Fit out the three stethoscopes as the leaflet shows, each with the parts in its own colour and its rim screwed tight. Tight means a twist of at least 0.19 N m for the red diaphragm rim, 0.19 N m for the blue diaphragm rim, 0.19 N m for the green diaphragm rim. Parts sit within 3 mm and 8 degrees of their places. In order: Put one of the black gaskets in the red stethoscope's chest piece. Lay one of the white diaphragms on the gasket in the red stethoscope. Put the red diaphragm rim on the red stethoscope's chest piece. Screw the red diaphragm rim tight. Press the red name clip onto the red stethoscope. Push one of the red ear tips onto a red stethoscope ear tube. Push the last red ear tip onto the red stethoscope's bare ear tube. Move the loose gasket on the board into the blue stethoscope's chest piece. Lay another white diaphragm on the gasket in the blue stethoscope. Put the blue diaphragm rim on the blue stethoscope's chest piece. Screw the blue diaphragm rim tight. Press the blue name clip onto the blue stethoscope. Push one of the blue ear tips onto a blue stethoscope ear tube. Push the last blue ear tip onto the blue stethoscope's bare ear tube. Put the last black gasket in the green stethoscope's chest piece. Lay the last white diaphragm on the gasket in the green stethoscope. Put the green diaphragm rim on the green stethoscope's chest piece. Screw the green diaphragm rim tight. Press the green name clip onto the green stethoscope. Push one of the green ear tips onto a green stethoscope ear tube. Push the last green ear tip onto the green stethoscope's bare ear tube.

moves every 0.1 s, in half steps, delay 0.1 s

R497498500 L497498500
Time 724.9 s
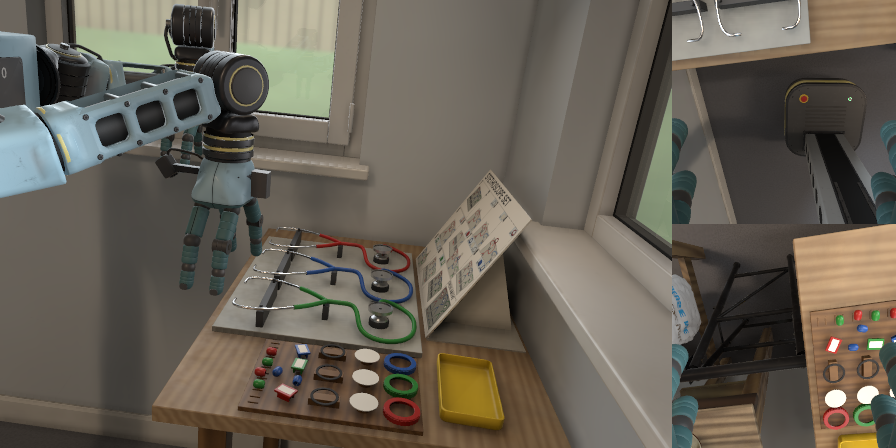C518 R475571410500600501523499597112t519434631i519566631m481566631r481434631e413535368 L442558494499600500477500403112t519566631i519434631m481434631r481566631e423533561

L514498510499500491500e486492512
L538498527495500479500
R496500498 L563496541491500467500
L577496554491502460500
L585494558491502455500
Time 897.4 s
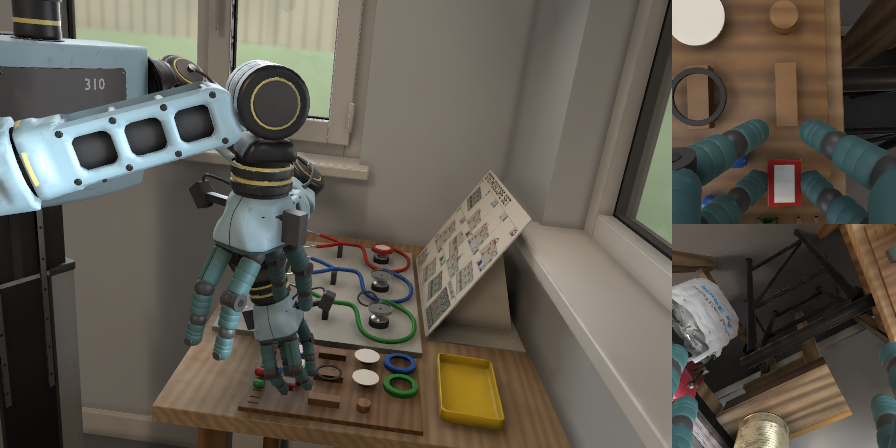C518 R488571376500600501556499583112t519434631i519566631m481566631r481434631e416535358 L499624429534594495486500401018t519517631i519483631m481483631r481518632e487568508

Lm500503498
hold
hold
hold
L499474508m500504499
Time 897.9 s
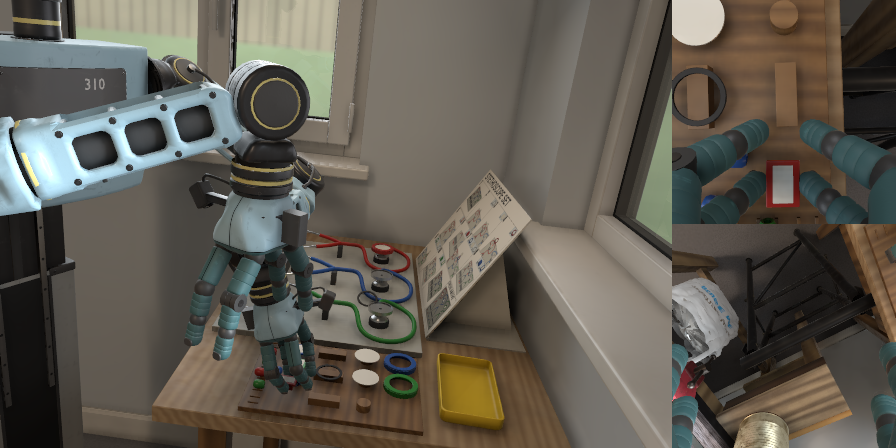C518 R488571376500600501556499583112t519434631i519566631m481566631r481434631e416535358 L499624429534594495486500401018t519517631i519483631m481482631r481517631e487568508

L502452520
L507434544m500505499
L511434571
L515450602
L518472624
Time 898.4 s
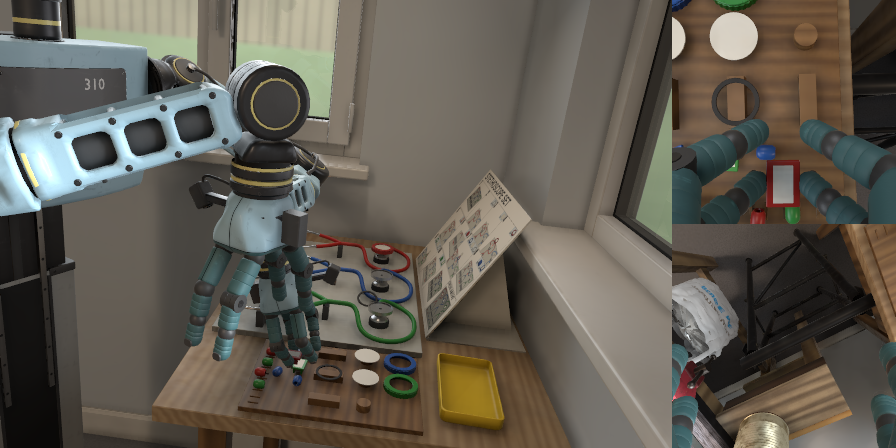C518 R488571376500600501556499583112t519434631i519566631m481566631r481434631e416535358 L501614436534594495486500401018t519517631i519483631m481482631r481517631e489565514

L520488637m500505499
L521494642501498502500
L521496644
L522496646
L523496648m500505499
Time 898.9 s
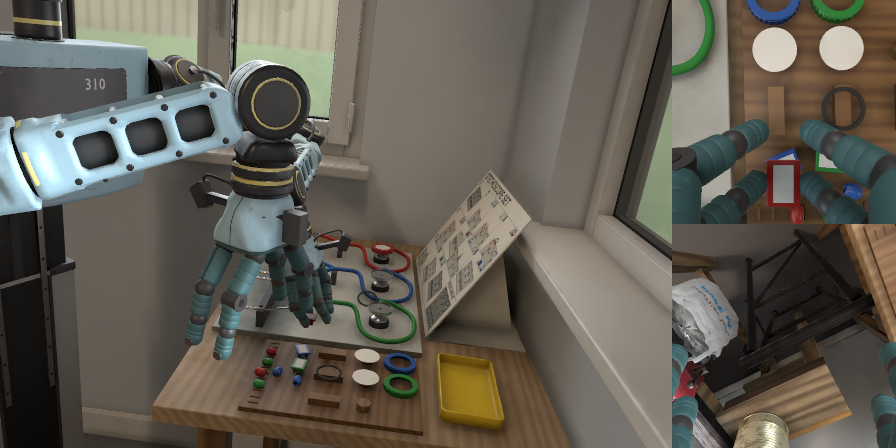C518 R488571376500600501556499583112t519434631i519566631m481566631r481434631e416535358 L505612462534594494486499401018t519517631i519483631m481482631r481517631e485553539

L523496648
L523496645502498499500
L521494642m500506499
L522494639
L523496640m500506498
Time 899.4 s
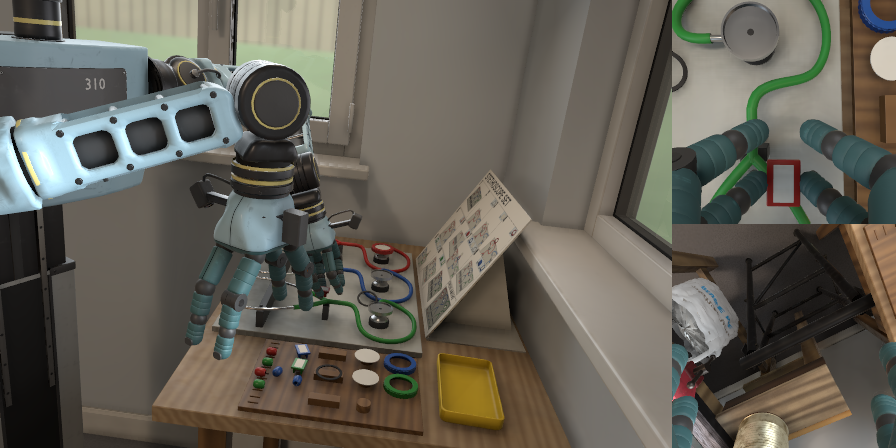C518 R488571377500600501556499583112t519434631i519566631m481566631r481434631e416535358 L510612491534594495487500401018t519517631i519483631m481483632r481517631e473530560

L523498640
L521498642m500505498
L519498643500498500500m500505498
L519498645
L521496644r500495499
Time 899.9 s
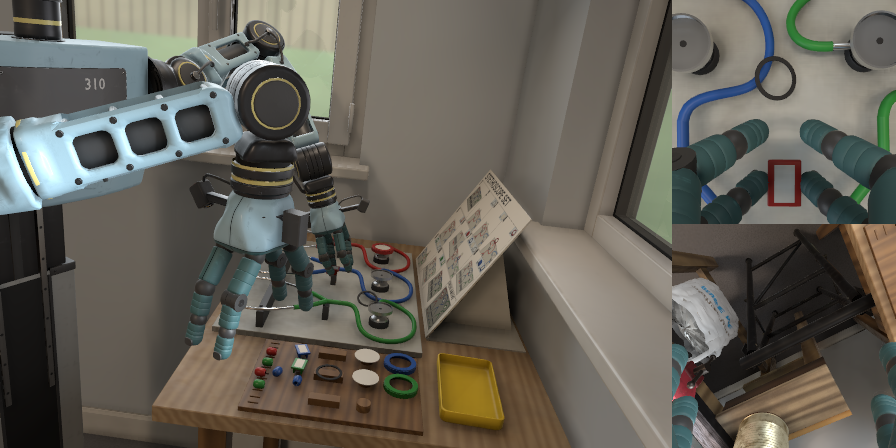C518 R488571376500600501556499583112t519434631i519566631m481566631r481434631e416535358 L515612518534594495487499401018t519517631i519483631m481483631r481518631e459509565

L519496643
L521494642502498499500r500494499e488460489
L522494643
L525494646m500504498r500494498e483502507
L526494648
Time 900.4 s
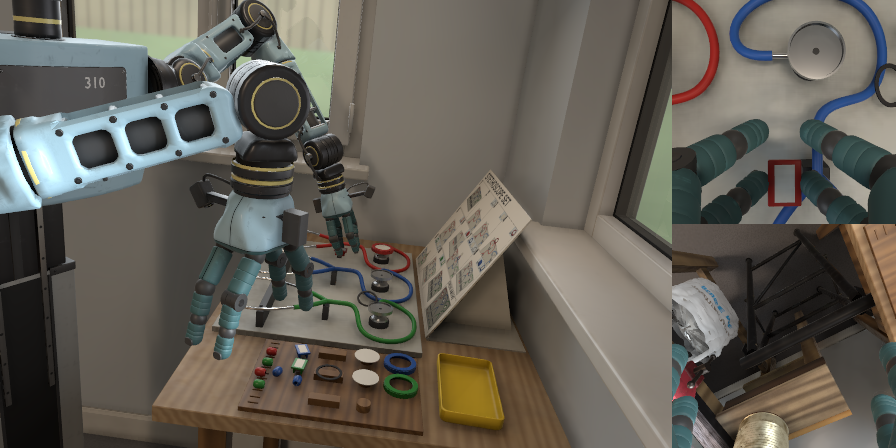C518 R488571376500600501556499583112t519434631i519566631m481566631r481434631e416535358 L520612546533594495488499401018t519517631i519483631m481483631r481518632e454499563

L525498644
L524502635
L518512612
L512518587
L505516553
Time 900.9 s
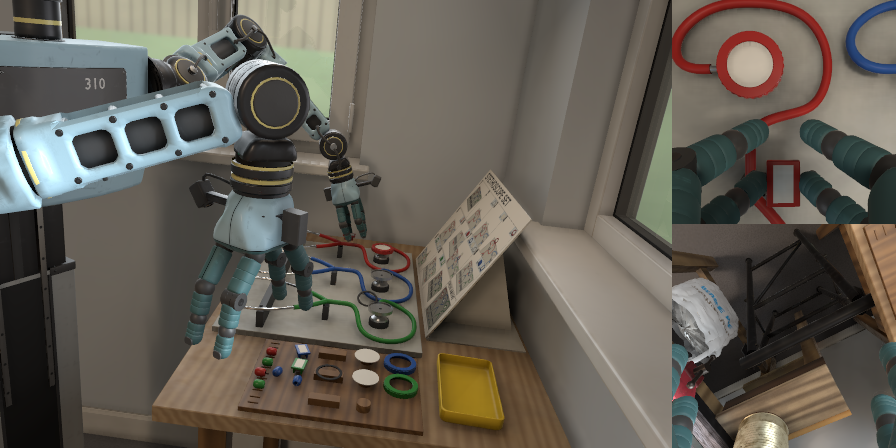C518 R488571377500600501556499583112t519434631i519566631m481566631r481434631e416535358 L525613573534594495489499401018t519517631i519483631m481482631r481517631e449507568

hold
Lm500506499
hold
hold
hold
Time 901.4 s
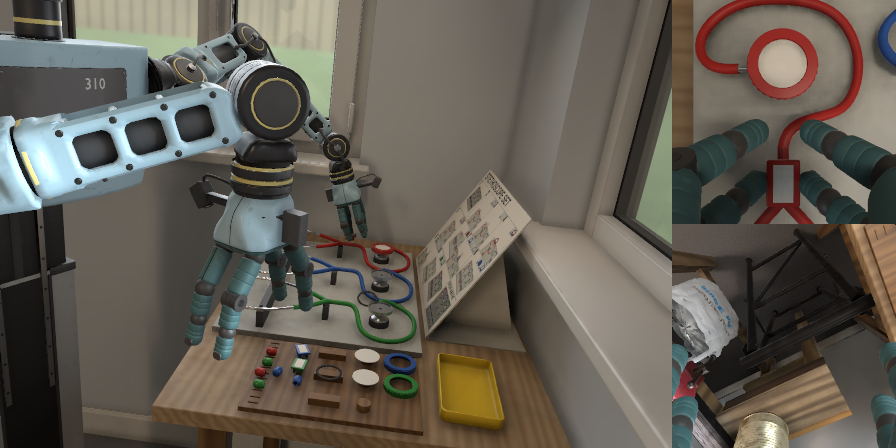C518 R488571376500600501556499583112t519434631i519566631m481566631r481434631e416535358 L526615578534594496488500401018t519517631i519483631m481483631r481517631e449511569

L500506500
L503514500
L503518500
L500516500
L499514498
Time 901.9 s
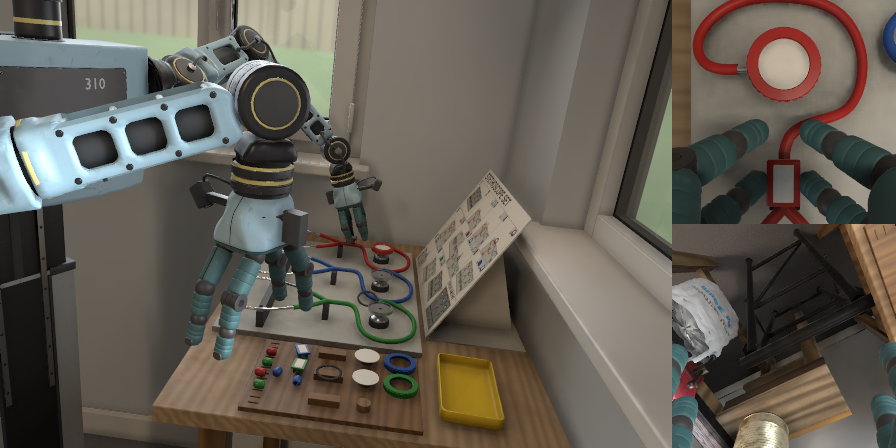C518 R488571376500600501556499583112t519434631i519566631m481566631r481434631e416535358 L526617578534594496488500401018t519517631i519483631m481483631r481517631e450512569

L496512498
Lm500506498
hold
L497500500
hold
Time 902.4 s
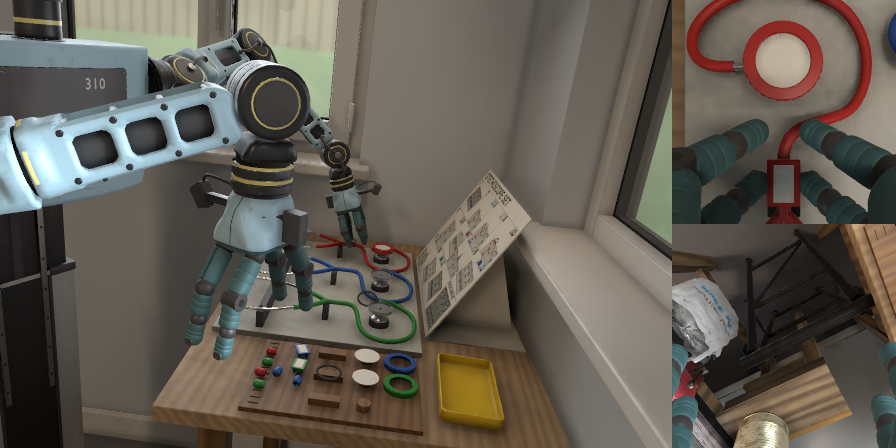C518 R488571376500600501556499583112t519434631i519566631m481566631r481434631e416535358 L526619578534594496488500401018t519517631i519483631m481483631r481517631e451513569

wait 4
L496498498
hold
hold
hold
L499500498
L499504498
Lr500494498
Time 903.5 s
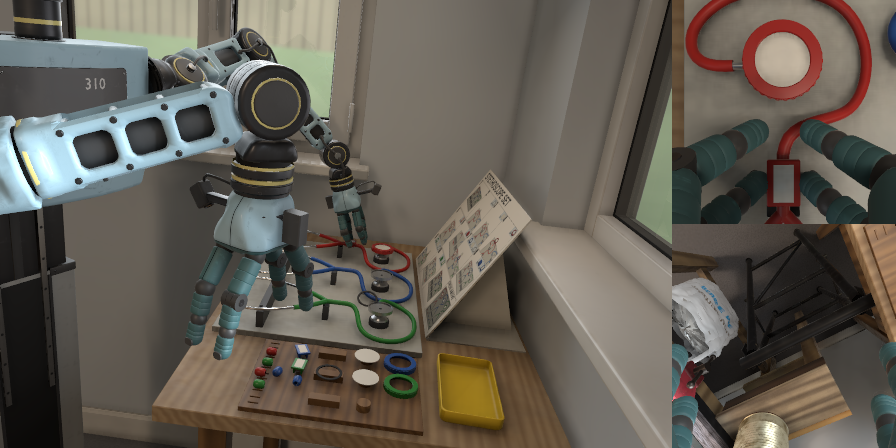C518 R488571377500600501556499583112t519434631i519566631m481566631r481434631e416535358 L526619577534594496488500401018t519517631i519483631m481483631r481517631e451513569

hold
hold
Lt500495500i500505500m500503499r500497499
Lt500496499i500506498m500507498r500494498
Lt500493497i500512495m500513495r500488495
Lt500491495i500516492m500520492r500481492
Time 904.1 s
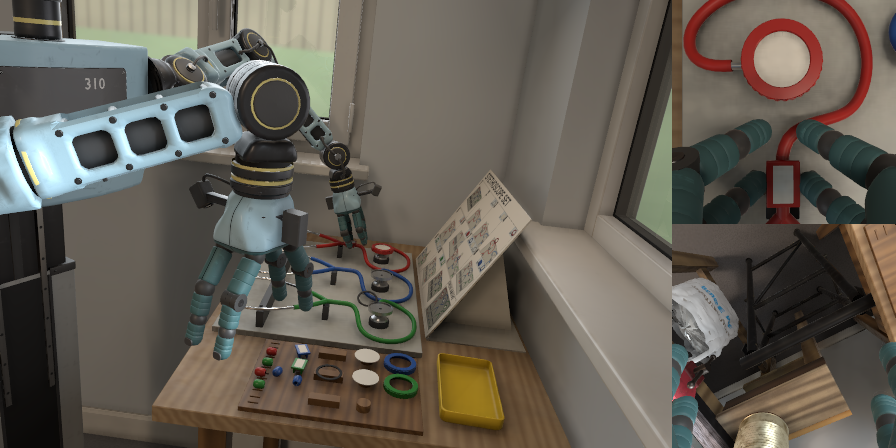C518 R488571376500600501556499583112t519434631i519566631m481566631r481434631e416535358 L526620577534594496488500401012t519514631i519486631m481482631r481517631e452514569

Lt500491496i500514493m500520491r500480492
Lt500494498i500509496r500481492
hold
Lt500496498
Li500506497
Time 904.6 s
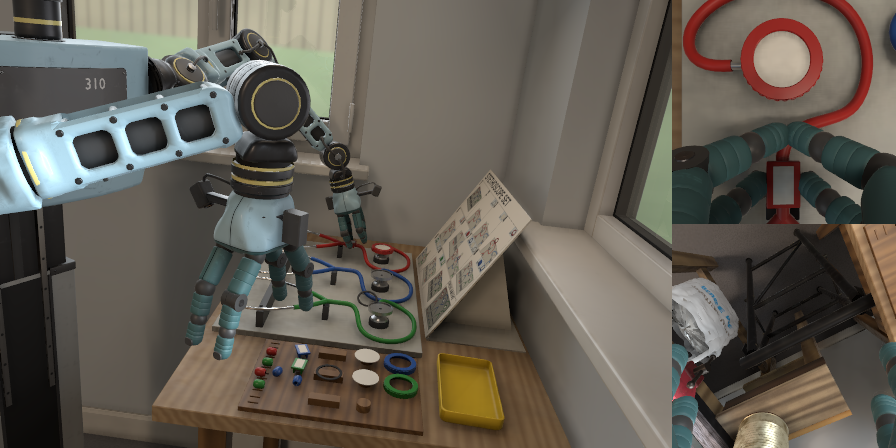C518 R488571376500600501556499583112t519434631i519566631m481566631r481434631e416535358 L526620577534594496488500401000t519508628i519496626m481484631r481516631e452514569

hold
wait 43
L497500500
hold
L497502500
L497504500m500519492
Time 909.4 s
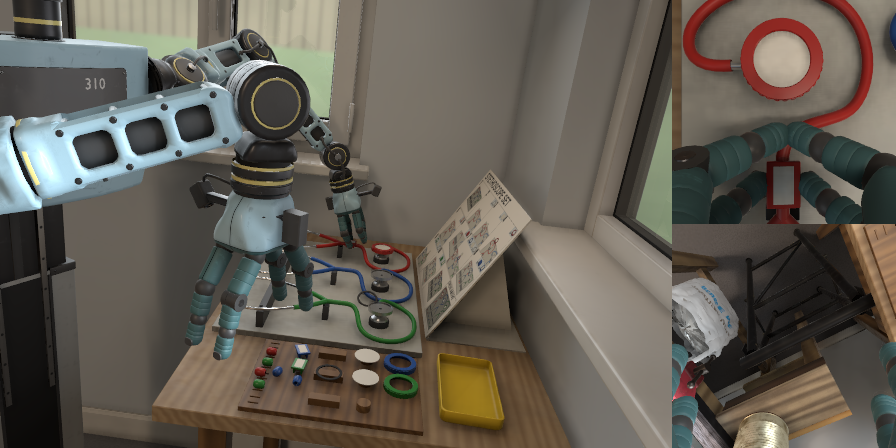C518 R488571376500600501556499583112t519434631i519566631m481566631r481434631e416535358 L526620577534594496488500401000t519508628i519496626m481484630r481516630e452514569

hold
L497502502
hold
hold
hold
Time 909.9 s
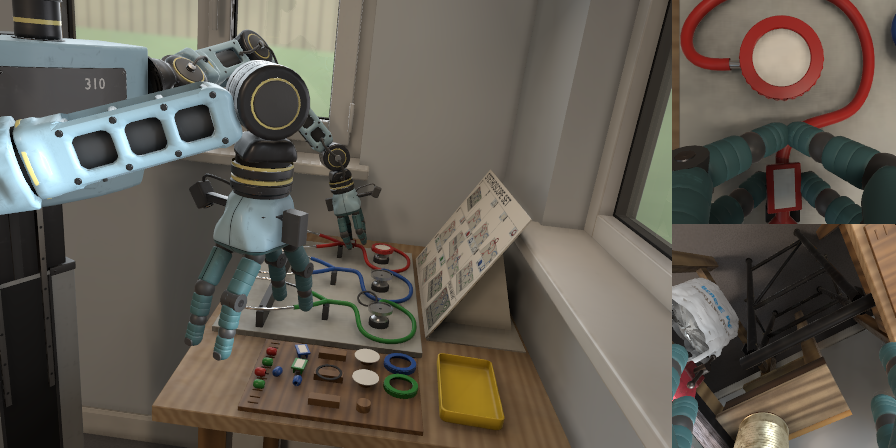C518 R488571376500600501556499583112t519434631i519566631m481566631r481434631e416535358 L526621577534594496488500401000t519508628i519496626m481486630r481515630e452514569

Lm500516493
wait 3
Lt500497499
Lt500501500i500501499m500511496r500488495
Lt500508502i500491502m500500499r500499499
Lt500514503i500482504m500491501r500508501
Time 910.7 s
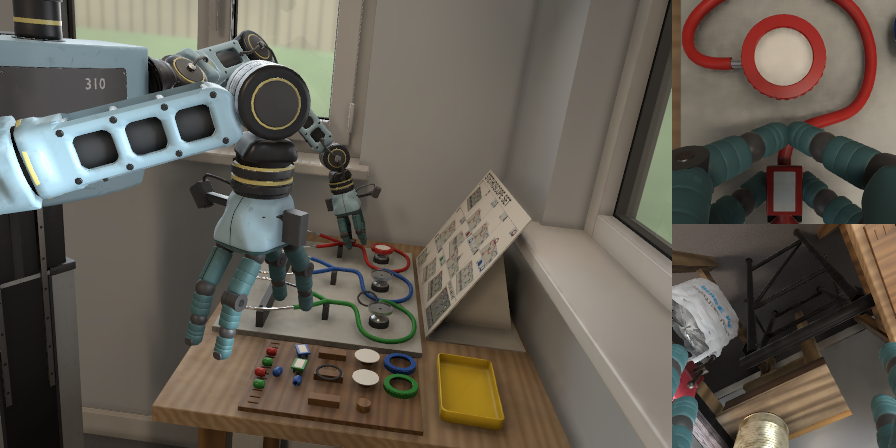C518 R488571376500600501556499583112t519434631i519566631m481566631r481434631e416535358 L526621578534594496488500401000t519509628i519495626m481487630r481514630e452514569

Lt500513503i500482504m500490501r500509501
Lm500490501r500510501
Lm500495501r500505501
hold
hold
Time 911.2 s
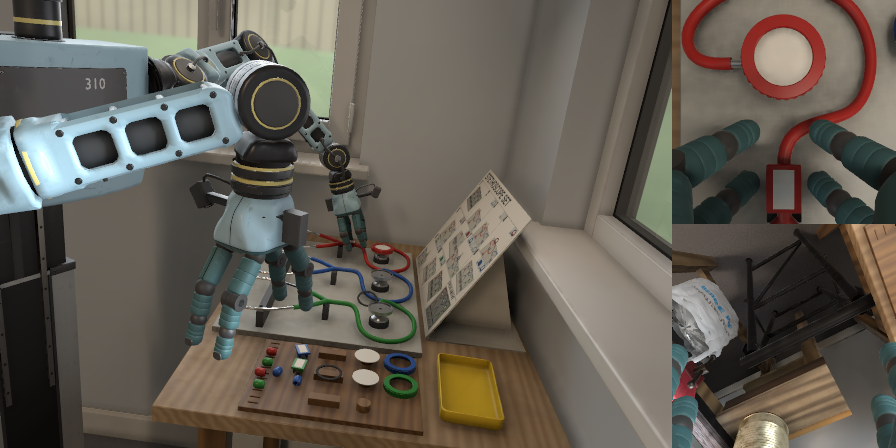C518 R488571376500600501556499583112t519434631i519566631m481566631r481434631e416535358 L526621578534594496488500401030t519523631i519477631m481476631r481524631e452514569

L497490500m500501500r500499500
L497480500
L497472500
L497468500
L497474500
hold
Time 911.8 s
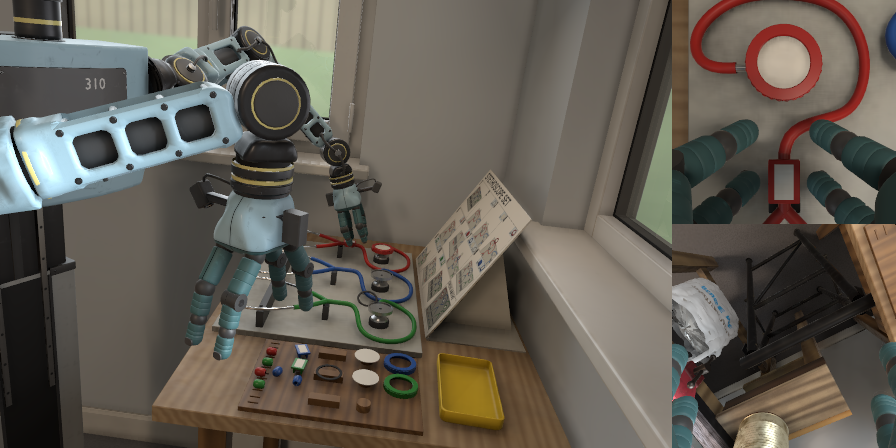C518 R488571376500600501556499583112t519434631i519566631m481566631r481434631e416535358 L526617578534594496489500401030t519523631i519477631m481477631r481523631e451513569

hold
hold
hold
Lt500495500i500504501m500505500r500494500
L497496500
Lt500495500i500504500m500505500
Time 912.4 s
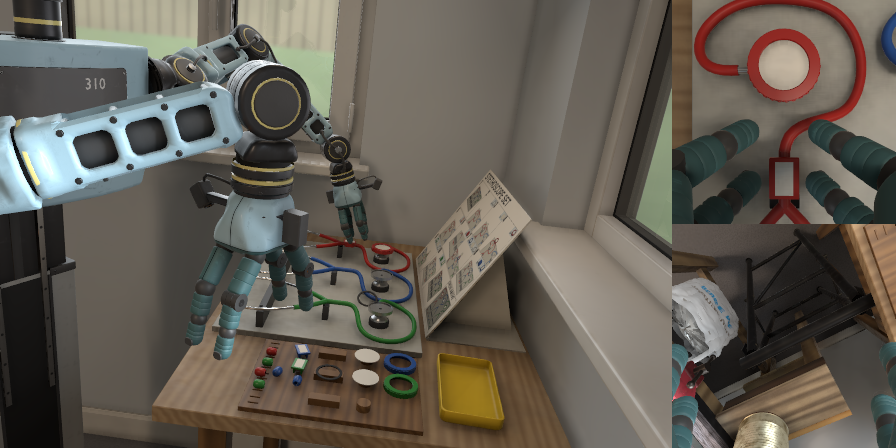C518 R488571376500600501556499583112t519434631i519566631m481566631r481434631e416535358 L526616578534594496488500401027t519521631i519478631m481479631r481521631e450512569

Lt500495500i500505500m500505500r500494500
Lt500495500i500506500m500505500r500494500
Lt500495500m500505500
Lt500495500i500505500m500505500r500494500
Lt500495500i500506500m500505500
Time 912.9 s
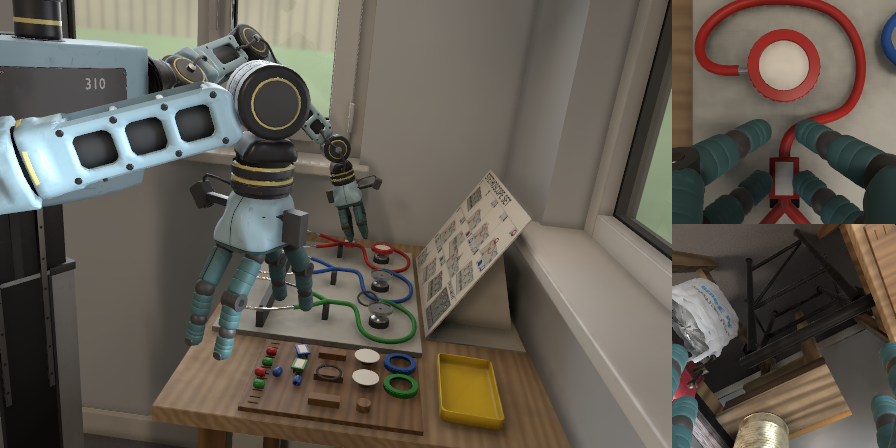C518 R488571376500600501556499583112t519434631i519566631m481566631r481434631e416535358 L526615578534594496488500401012t519513631i519485631m481486631r481513631e450512569

Lt500498499i500503499m500502499r500497499
Lt500494498i500509497m500508497r500491497
L497500500t500499500i500502500m500502500r500499500
L496506498
L496512498r500503501
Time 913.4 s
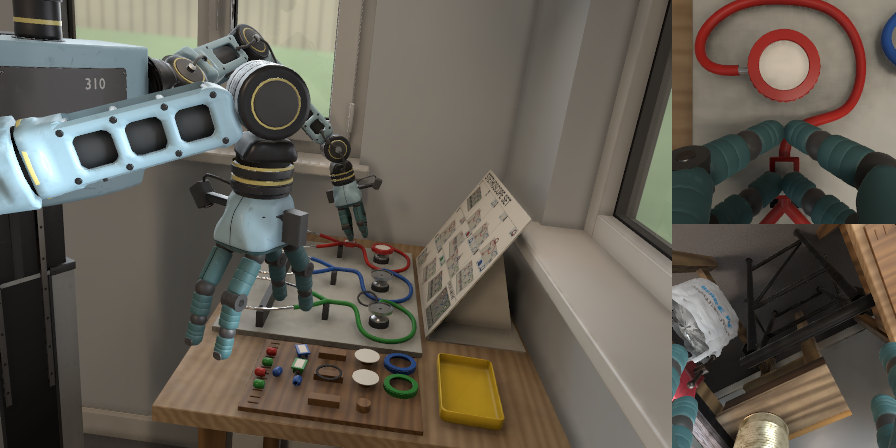C518 R488571376500600501556499583112t519434631i519566631m481566631r481434631e416535358 L526616578534594496488500401000t519508630i519492630m481491630r481507630e450512569

L496514498
L497516500
L497520500
L497522500r500502501
hold
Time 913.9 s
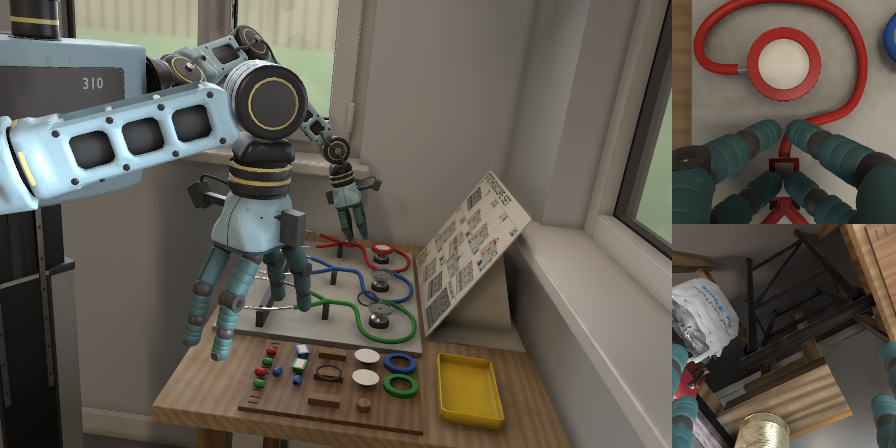C518 R488571376500600501556499583112t519434631i519566631m481566631r481434631e416535358 L526616578534594496489500401002t519509631i519491631m481491630r481508630e451512569

L497522500m500500502
Lr500503502
hold
Lm500499502
Lr500503502
Lr500503503
hold
L497518500
L497510500m500499502r500504503
L497502500m500499502
L497494500r500505502
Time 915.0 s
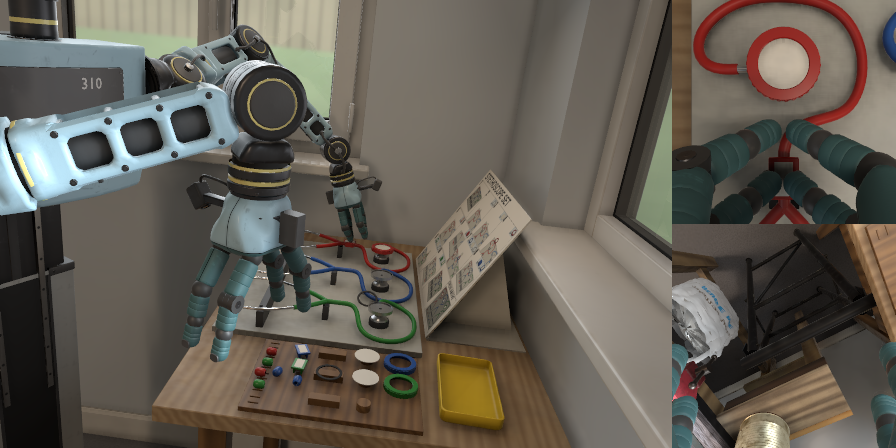C518 R488571376500600501556499583112t519434631i519566631m481566631r481434631e416535358 L526616578533594497489501401002t519509631i519491631m481491631r481508631e451513569

L497492500r500505502
hold
L496492498r500504501
Lm500499499
Lm500500499r500499499
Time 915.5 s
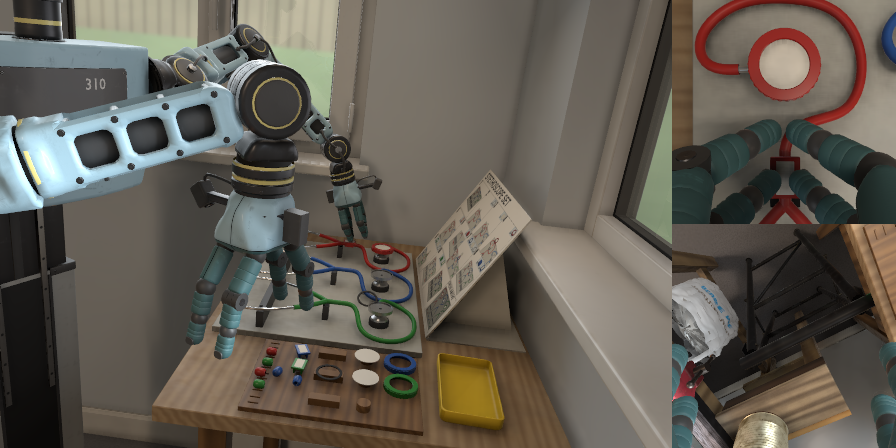C518 R489571377500600501556499583112t519434631i519566631m481566631r481434631e416535358 L526615578533594496488500401002t519509631i519491631m481491633r481512633e450511569

L497498500r500497498
hold
Lt500511500i500490500m500490499r500508499
L497502500t500514500i500486500m500486500r500513500
Lr500512500
Lm500493500
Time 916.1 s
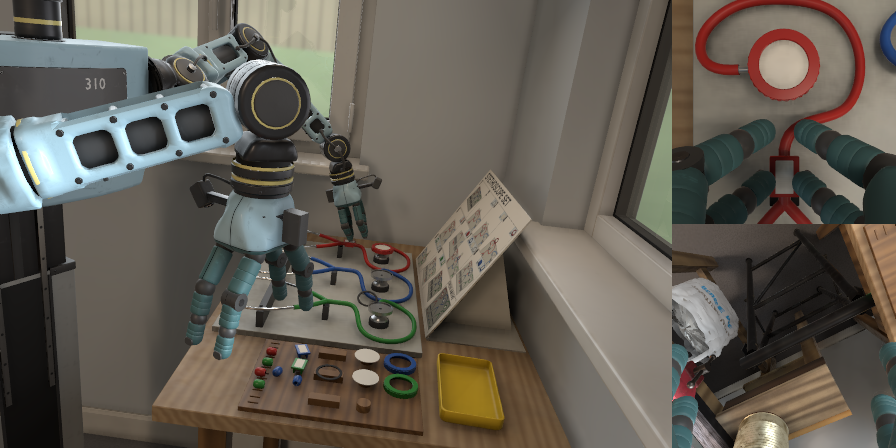C518 R488571377500600501556499583112t519434631i519566631m481566631r481434631e416535358 L526615578534594496488500401016t519517631i519484631m481484631r481516631e450511569

hold
Lt500501500
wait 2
L499506498
L499512498
L499518498
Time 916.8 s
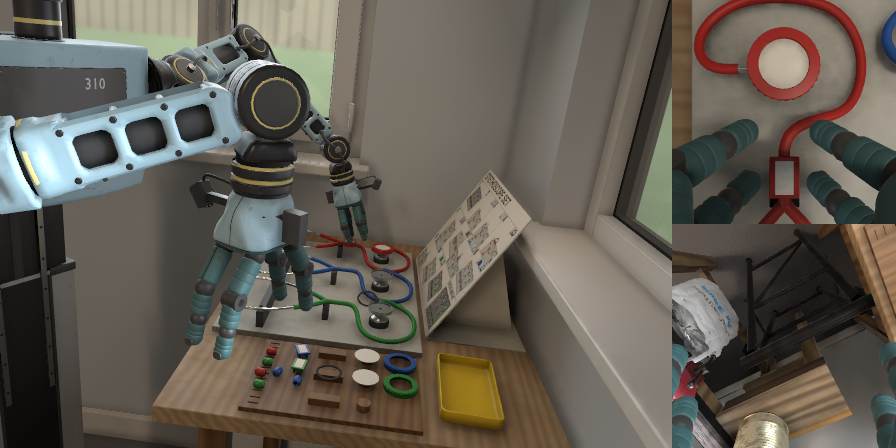C518 R488571376500600501556499583112t519434631i519566631m481566631r481434631e416535358 L526616578534594496488500401030t519523631i519477631m481477631r481523631e450512569

L499520498
hold
L497508500
hold
hold
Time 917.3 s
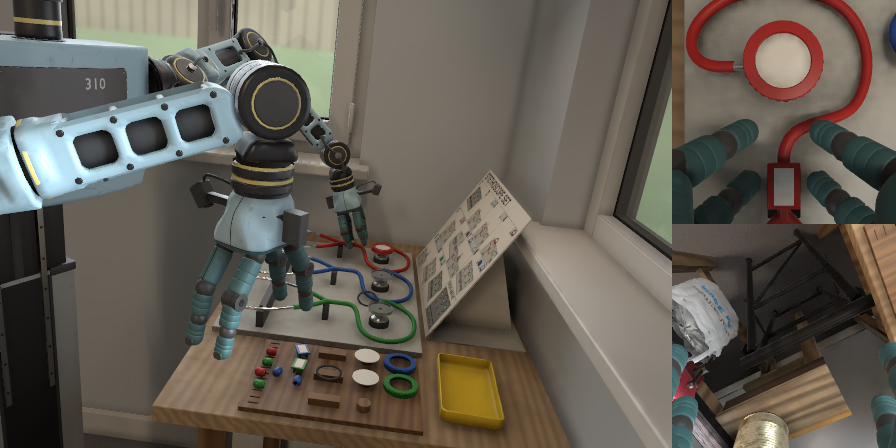C518 R488571376500600501556499583112t519434631i519566631m481566631r481434631e416535358 L526619578534594496488500401030t519523631i519477631m481477631r481523631e451513569

hold
Lt500495500i500505500m500506500r500495500
hold
Lt500495500i500505500r500495500
Lt500497500i500505499m500505499r500495499
Lt500497499i500505498m500506498r500494498
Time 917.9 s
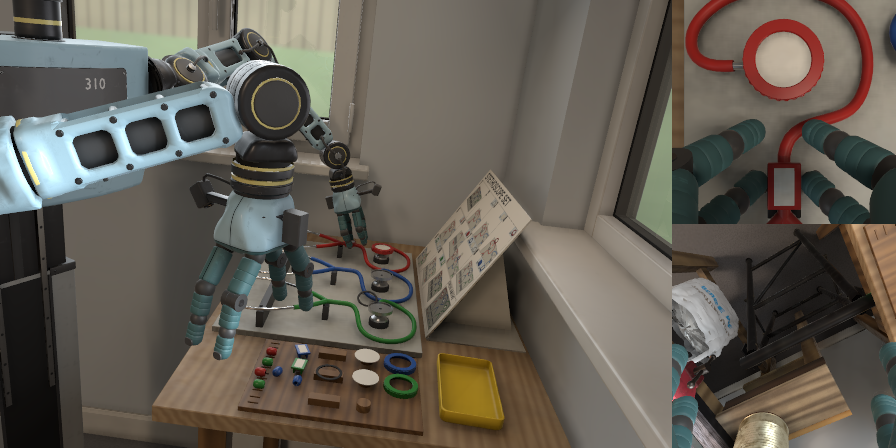C518 R488571376500600501556499583112t519434631i519566631m481566631r481434631e416535358 L526619578534594496488500401020t519518631i519481631m481482631r481519631e452514569

Lt500499500i500501500m500501500r500498500
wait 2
L497494500m500501499
L497492500
L497488500r500498499
L499486498m500502499r500497499
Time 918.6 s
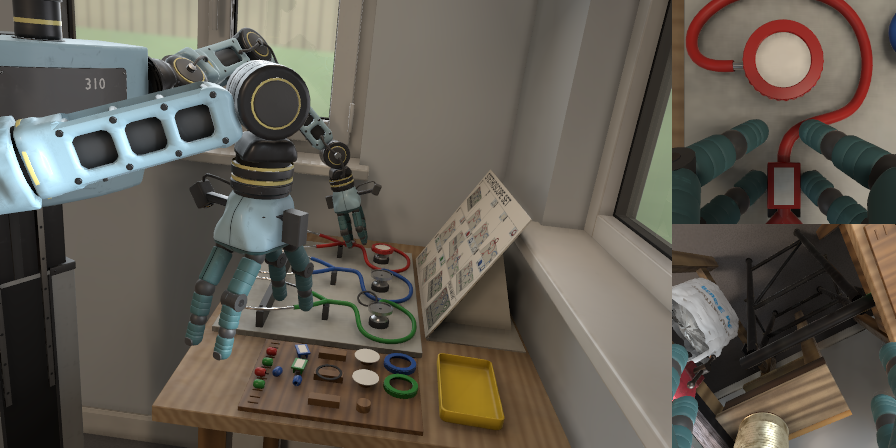C518 R488571376500600501556499583112t519434631i519566631m481566631r481434631e416535358 L526619578534594496488500401018t519517631i519483631m481482631r481518632e451513569

hold
hold
Lm500502500
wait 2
R497496500 L497494500
R497484500e502484503 L497482500e498488501
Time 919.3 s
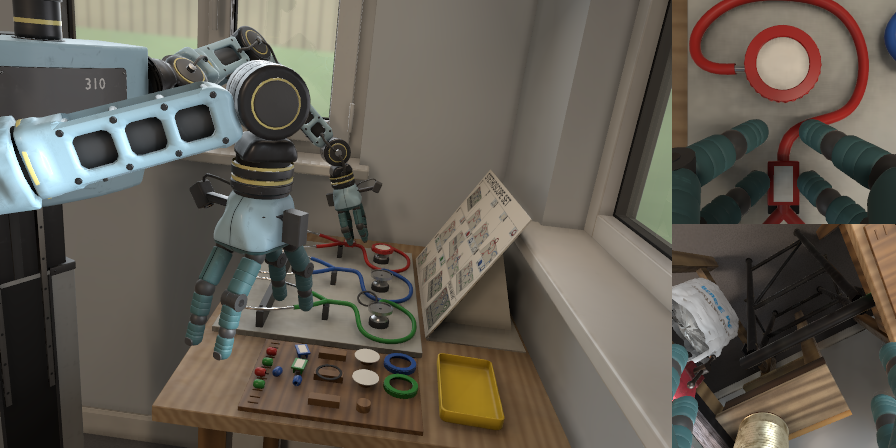C518 R488571376500600501556499583112t519434631i519566631m481566631r481434631e416535358 L527617578534594496488500401018t519517631i519483631m481483631r481517631e451513569

R497466500e502466503 L497466500e498470501
R497446500e502448503 L496446498m500499500r500501500e498452501
R496432501e504438502 L496432498m500499500e497440500
R496434501e504440502 L497432500e497442500
R496442498e502446503 L497440500e500448500
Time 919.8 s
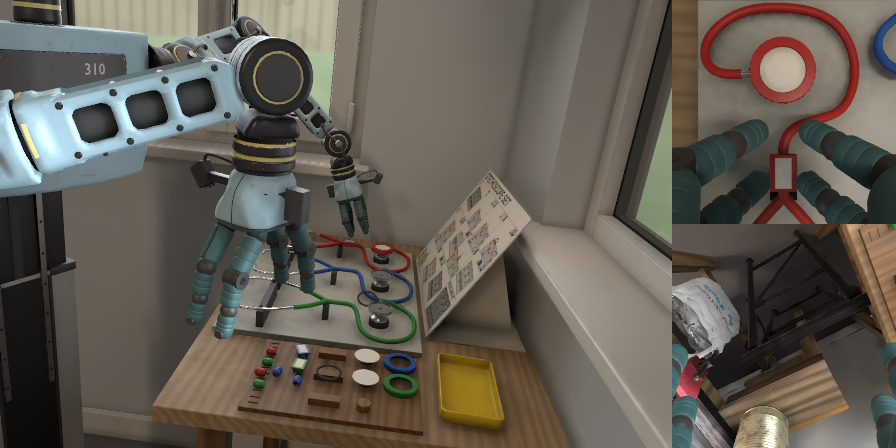C518 R489564377500600501556499583112t519434631i519566631m481566631r481434631e416529358 L526611577534594496488500401018t519517631i519483631m481483631r481516631e450506569

R496444498e502446503 L497444500e503448500
R497442500e502442503 L497442500e503444500
R497442500e501440502 L497442500e504442499
R497450500e501444502 L497450500e507448500
L497466500
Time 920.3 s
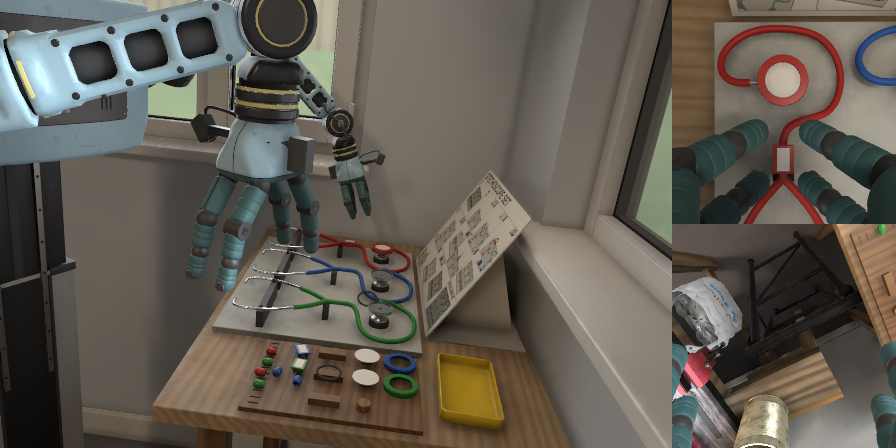C518 R489552376500600501556499583112t519434631i519566631m481566631r481434631e416518358 L526599578534594496488500401018t519517631i519483631m481483631r481517631e450495569

hold
R497494500
hold
hold
hold
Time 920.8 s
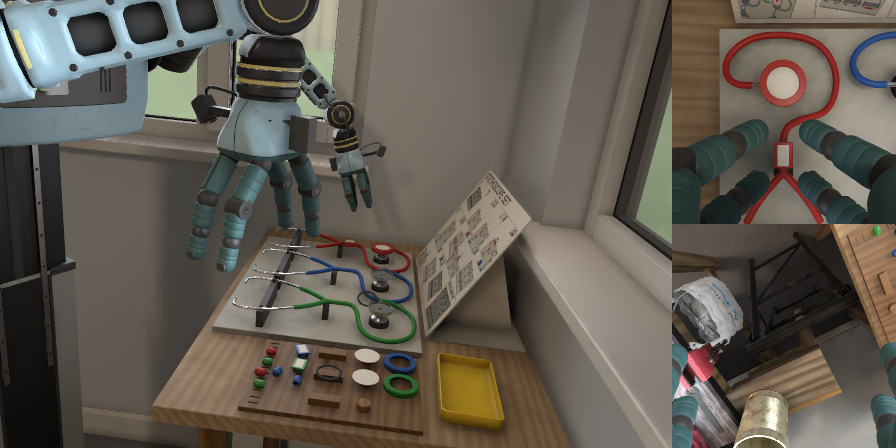C518 R489548376500600501556499583112t519434631i519566631m481566631r481434631e416513358 L526595578534594496488500401018t519517631i519483631m481483631r481517631e450491569

L490500475t500504500i500497500m500496500r500504500
L482504449500498497500i500496500
L472512415
L466516392501498494500i500498500
L462518387499500496500e556448461
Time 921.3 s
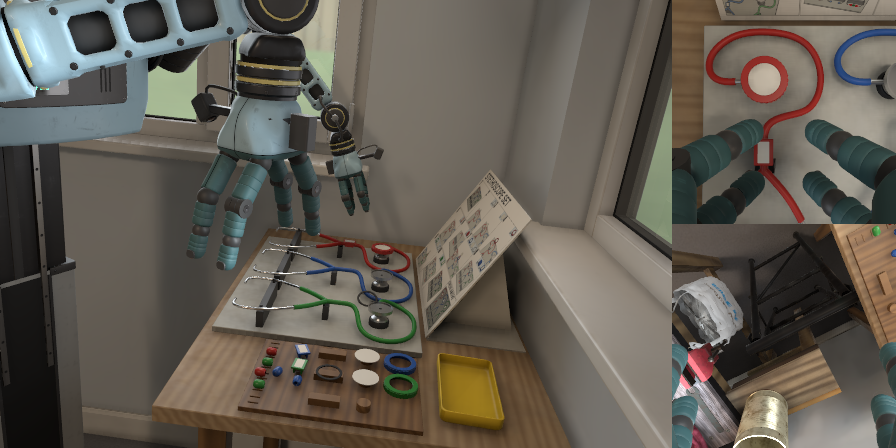C518 R489548377500600501556499583112t519434631i519566631m481566631r481434631e416513358 L524596570535594497489501401025t519520631i519479631m481479631r481521631e451487568

L462518390
L464518396
L464518389495500496500
L464516379497500495500
L463514367497500492500
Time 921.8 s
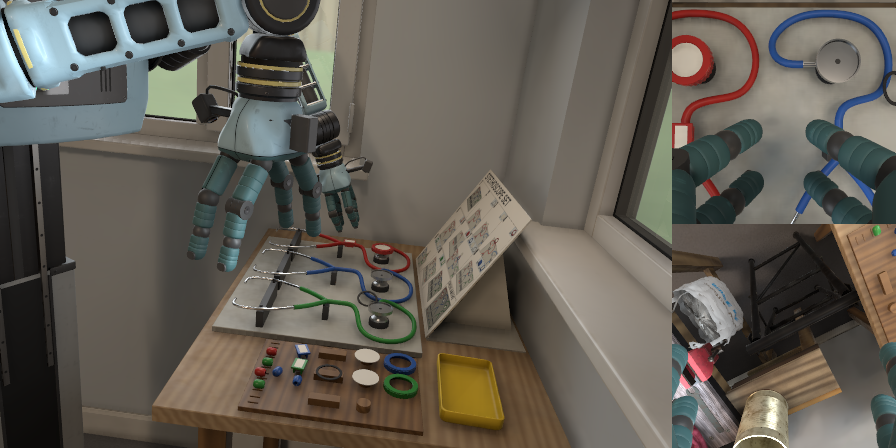C518 R489548376500600501556499583112t519434631i519566631m481566631r481434631e416513358 L517600549536593496489500401025t519521631i519479631m481479631r481521631e456483565

L461514361499500491500
L461516357
L459516355500500493500
L457518355500500493500
L453518357500500493500
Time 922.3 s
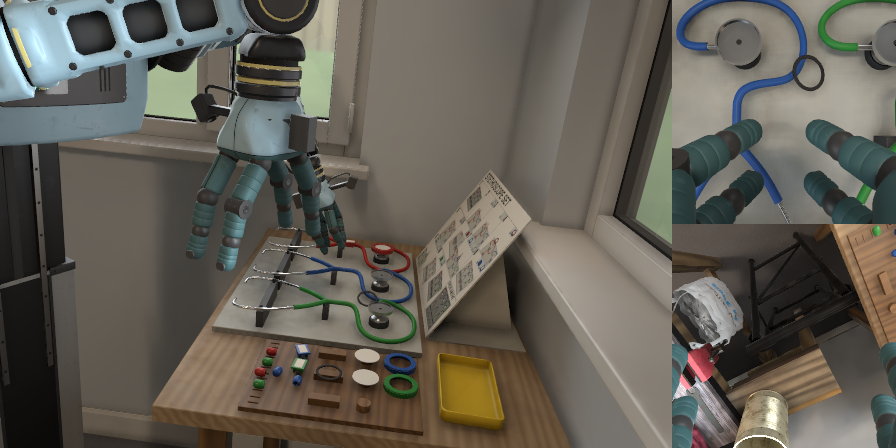C518 R489548376500600501556499583112t519434631i519566631m481566631r481434631e416513358 L510604522540592496490500401025t519521631i519479631m481479631r481521631e456494568

L453518357498500494500
L453518357498500494500
L453518357498500494500
L455518358498500494500e590596415
L455520358498500494500
